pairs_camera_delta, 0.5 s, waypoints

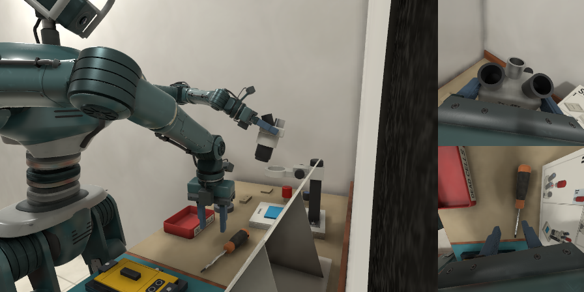R -16 204 680, 4 97 26, 94 5 -33, 45. L 182 -55 900, 87 50 -1, -8 11 -99, 96. Base. Camera 418, -2 -98 -18

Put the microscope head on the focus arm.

R: position x=+0 y=+0 z=+0 rotation rx=+0.3 ry=+0.1 rz=-0.2 | L: position x=+20 y=-11 z=-10 rotation rx=+3.0 ry=+3.3 rz=-5.2 grip=-10 | base forward=+0 left=+0 turn_left=+0.0
